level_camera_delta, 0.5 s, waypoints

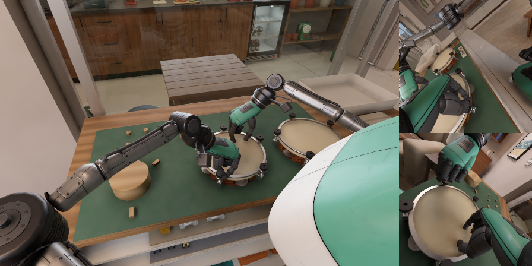R 137 498 565, 1 100 -1, -97 0 -24, 16, tips 16 24 124, 16 67 124, 7 44 74, -10 41 66, -22 39 59. L 68 487 398, 0 100 -1, -96 0 -26, 0, tips 21 -46 122, 17 -54 124, 6 -44 69, -10 -40 61, -21 -40 55. Base. Camera 569, -1 64 77, 100 1 0

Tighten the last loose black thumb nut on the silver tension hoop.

R500507501499499499524t496486501i499522501m500500500r500499500l500500500 L500501503500500500528t493532502i498479502m500500504r500500504l500500503 B500500500
